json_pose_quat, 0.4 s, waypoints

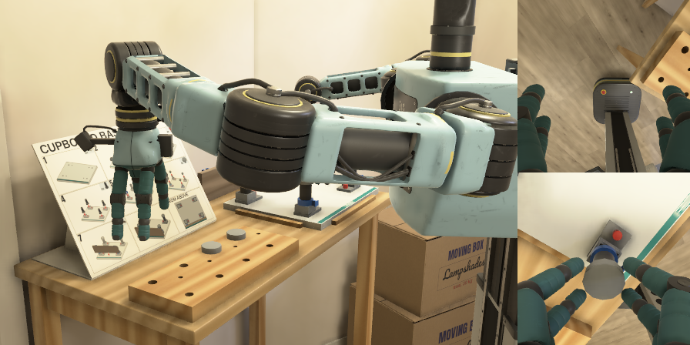R 260 -526 86, 0 0 -100, -100 -7 0, 37, tips 19 -27 131, 19 27 131, -19 27 131, -19 -27 131. L 513 122 208, 0 0 -100, 0 -100 0, 112, tips 19 66 131, 19 -66 131, -19 -66 131, -19 66 131. Base. Camera 287 961 512, 6 -96 -27, -100 -6 0
{"right": {"position": [0.260, -0.526, 0.086], "rotation": [0.000, 0.733, -0.680, 0.001], "gripper": 0.037, "thumb": [0.019, -0.027, 0.131], "index": [0.019, 0.027, 0.131], "middle": [-0.019, 0.027, 0.131], "ring": [-0.019, -0.027, 0.131]}, "left": {"position": [0.513, 0.122, 0.208], "rotation": [0.001, -1.000, 0.000, 0.001], "gripper": 0.112, "thumb": [0.019, 0.066, 0.131], "index": [0.019, -0.066, 0.131], "middle": [-0.019, -0.066, 0.131], "ring": [-0.019, 0.066, 0.131]}, "base": [0.000, 0.000, 0.000]}

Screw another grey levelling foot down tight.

{"right": {"rotation": [0.000, 0.972, -0.235, 0.000], "thumb": [0.019, -0.026, 0.131], "index": [0.019, 0.026, 0.131]}, "left": {"rotation": [0.000, -1.000, 0.000, 0.001]}}
